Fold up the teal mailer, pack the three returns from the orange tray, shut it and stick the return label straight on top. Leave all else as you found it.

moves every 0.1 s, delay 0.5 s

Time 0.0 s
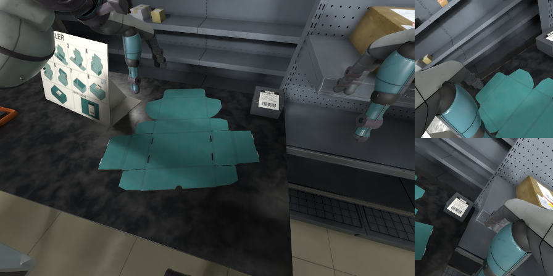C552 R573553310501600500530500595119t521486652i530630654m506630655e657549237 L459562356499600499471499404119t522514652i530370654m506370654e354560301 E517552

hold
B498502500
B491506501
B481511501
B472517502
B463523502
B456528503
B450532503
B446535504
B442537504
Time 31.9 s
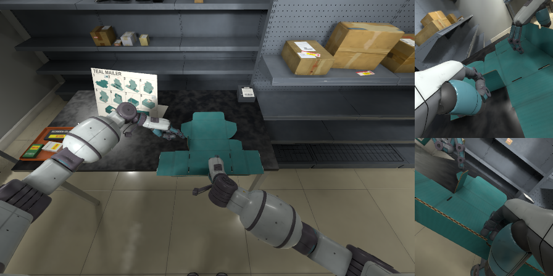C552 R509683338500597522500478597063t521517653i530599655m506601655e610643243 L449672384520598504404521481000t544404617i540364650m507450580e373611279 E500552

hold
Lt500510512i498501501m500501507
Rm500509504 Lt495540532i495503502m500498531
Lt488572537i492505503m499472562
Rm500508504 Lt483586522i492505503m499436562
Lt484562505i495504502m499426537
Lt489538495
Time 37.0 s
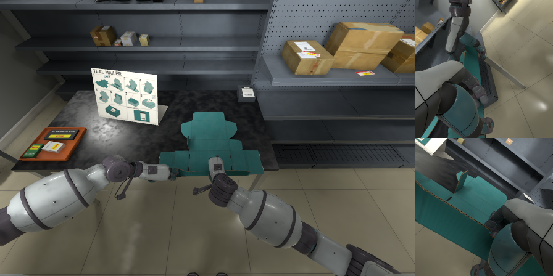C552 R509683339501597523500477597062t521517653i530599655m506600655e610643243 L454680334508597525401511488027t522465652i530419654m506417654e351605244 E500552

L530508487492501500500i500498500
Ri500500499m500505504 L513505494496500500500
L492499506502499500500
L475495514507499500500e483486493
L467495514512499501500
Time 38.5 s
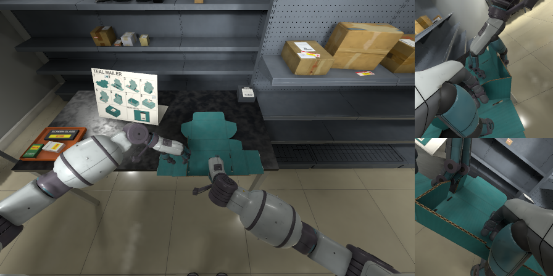C552 R509683339500597523500477597062t521517653i530599655m506599655e610643243 L466669351509600496401509492032t521468653i530415654m506415655e367611272 E500552

L516495547
L512497535
hold
L500502504
hold
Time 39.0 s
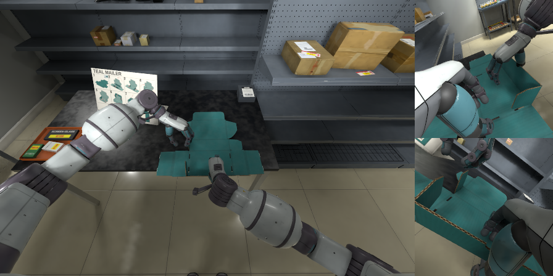C552 R509683339501597523500477597062t521517653i530599655m506599655e610643243 L469659368507597475400506499032t521468653i530416654m506415655e382608292 E500552

hold
Ri500500499
L501506501
L501515498e499502497
L501523496
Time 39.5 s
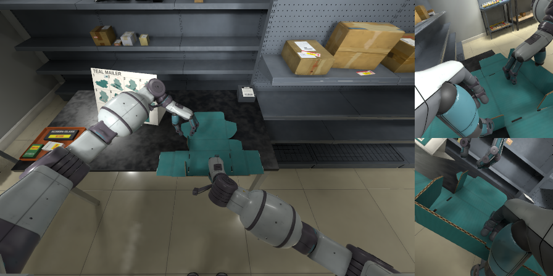C552 R509683339500597523500477597062t521517653i530599655m506600654e610643243 L473657381506596474400506499032t521468653i530416654m506415655e393606302 E500552

Ri500500501 L501525496
L501523497
L501519498
L501516498
L501514499
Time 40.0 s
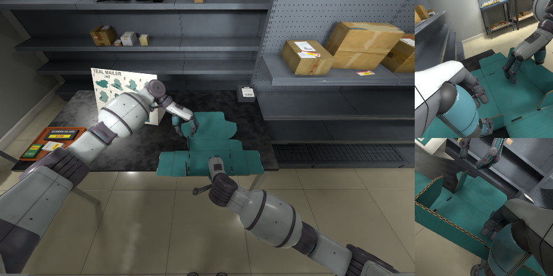C552 R509684339500597522500478597062t521517653i530599654m506600654e610643243 L474659381506596474400506499032t521468653i530416654m506415655e393607302 E500552

Rm500505504 L501513499
Ri500500499
L500504501
hold
hold
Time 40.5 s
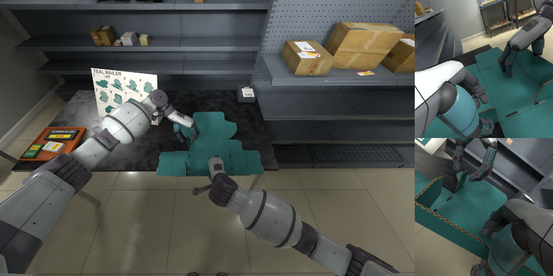C552 R509684339500597522500478597062t521517653i530599655m506600654e610643243 L474670378506596474400506499032t521468653i530416654m506415655e394611299 E500552

Ri500500501 Lt500498500i500501500m500503500
Lt500495500i500504500m500506500
hold
Lt500496500i500504500m500506500
Lt500496500i500504500m500506500
Lt500496500i500504500m500506499
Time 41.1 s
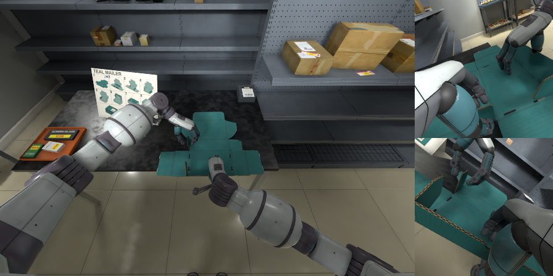C552 R509684339500597523500477597062t521517653i530599654m506599654e610643243 L474672378506596474400506499031t521468653i530416654m506415655e394611299 E500552

Lt500496500i500504500m500506499
Lt500496500i500504500m500505500
Lt500496500i500504500m500504500
Lt500496500i500504500m500505500
Lt500496500i500505500m500505500
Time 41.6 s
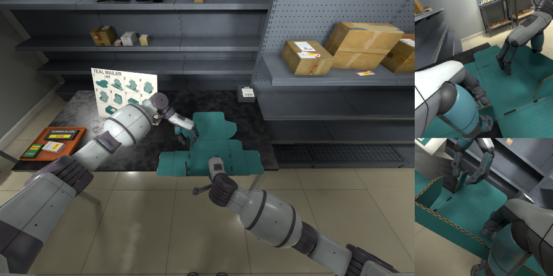C552 R509684339500597523500477597062t521517653i530599655m506599654e610643243 L474672378506596474400506499019t521462653i530422654m506424655e394611299 E500552

Lt500496500i500505500
Lt500501500i500505500m500499500
Lt500498499i500502500m500501499
Lt500494498i500502499m500503499
Lt501489497i500504498m500505498
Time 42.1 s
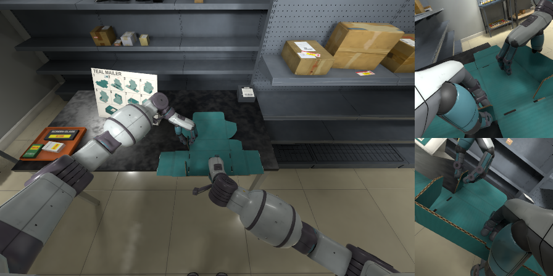C552 R509684339500597523500477597062t521517653i530599655m506599654e610643243 L474672378506596474400506499004t522455653i530429655m506433654e394611299 E500552

Lt501488496i500506497m500505498
hold
Lt501489497m501505498
hold
hold
hold
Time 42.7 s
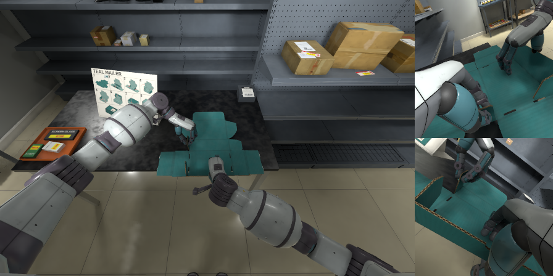C552 R509684339500597523500477597062t521517653i530599655m506599654e610643243 L474672378506596474400506499000t522453653i530434654m505434655e394611299 E500552

hold
hold
L500501501
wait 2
Rm500506504 L503500493505498505500
L507500485511495509500
L509501478515493511500m500506497
L508504477515492510500
L508508479514490508500
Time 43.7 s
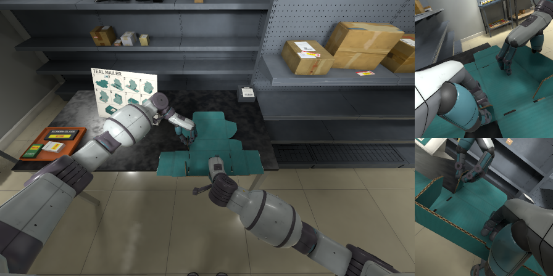C552 R509684339500597523500477597062t521517653i530599655m506599654e610643243 L474672377506597475400506499000t522452653i530434654m506434655e394611298 E500552

L508511481514488505500
L507513482515488502500
L506515483515487500500
L505517485514487498500
L505519487514488497500t504489497i500504499
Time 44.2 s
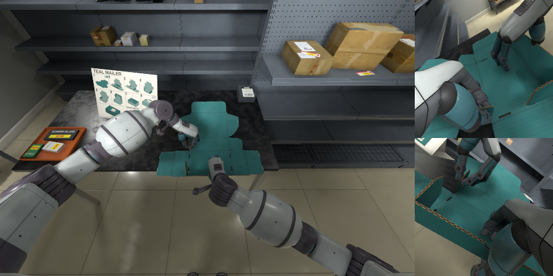C552 R509684339500597523500477597062t521517653i530599655m506600654e610643243 L478672369491600498401491486000t520453653i530434653m506434654e382612288 E500552

L504519489515488495500
L503520491514489493500
L501518495509494495500
L500515499t505489497
L500513502
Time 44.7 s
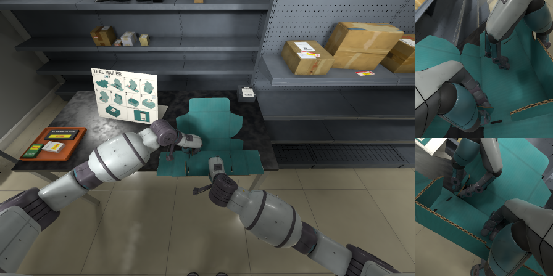C552 R509684339500597523500477597062t521517653i530599655m506600654e610643243 L481677362489597522407498463000t519453653i530434654m506433654e376619272 E500552

L500514502499499501500
Rm499505504 L500512502496499505500
L501512503493500511500t502489496m500505498
L502512504492500514500
Rm500504503 L502513503491500515500
